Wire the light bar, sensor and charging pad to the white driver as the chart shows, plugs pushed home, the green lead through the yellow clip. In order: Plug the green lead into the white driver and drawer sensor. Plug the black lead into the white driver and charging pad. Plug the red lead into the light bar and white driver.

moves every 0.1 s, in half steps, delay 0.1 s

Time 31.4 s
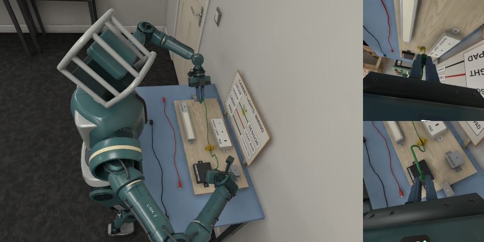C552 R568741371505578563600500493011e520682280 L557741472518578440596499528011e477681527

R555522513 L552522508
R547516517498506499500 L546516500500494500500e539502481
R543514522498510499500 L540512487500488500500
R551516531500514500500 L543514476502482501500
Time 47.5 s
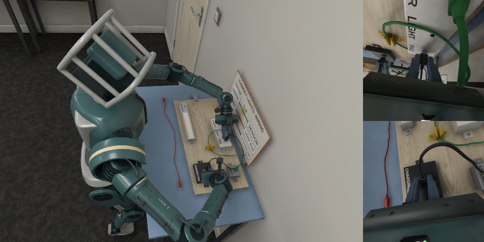C552 R565767385488575565598499519018e531698293 L594766432513575435598500519018e517706486

hold
hold
R497516495503500503500 L497518501
R497520495507500504500 L497522501
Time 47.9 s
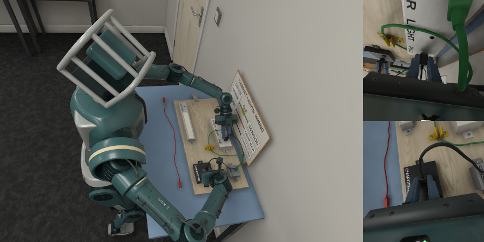C552 R565767385488575565598499519018e531698293 L594767432513574434598499519018e517707485

R497528495505500504500 L496528501e502502494
R495534494 L495534503
R495528494 L495530503
R495526494 L495526503
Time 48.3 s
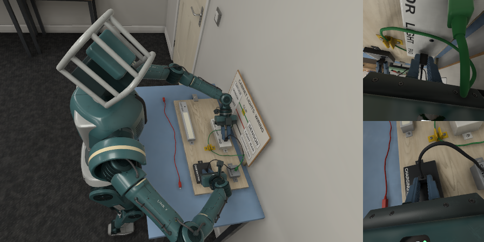C552 R565768384487570570598499519018e529701293 L594768432514574434598499520018e517707485

R497516497 L496516501
R498506499 L498506499
R498500499 L500500500
R497498501 L500498500
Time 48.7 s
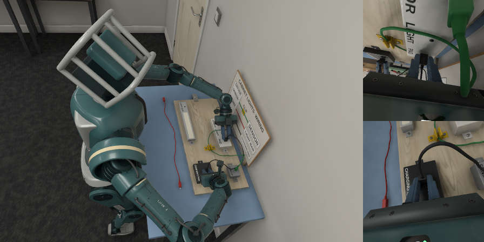C552 R565768384487570570598499519018e529700293 L594768432514574434598500520018e517707485

R497496501
hold
hold
hold
